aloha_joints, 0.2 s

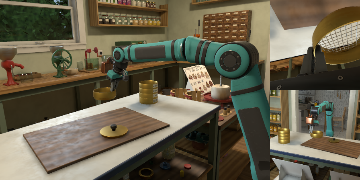R joints -4 14 80 -2 59 3, 907 60 1008, 46 1 -89, -3 100 0, 4. Camera -49 770 1283, 72 -66 -23, -68 -73 -4
[-0.077, 0.252, 1.388, -0.027, 1.023, 0.058, 0.04]

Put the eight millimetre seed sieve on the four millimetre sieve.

[-0.026, 0.236, 1.387, -0.114, 1.053, 0.249, 0.00]
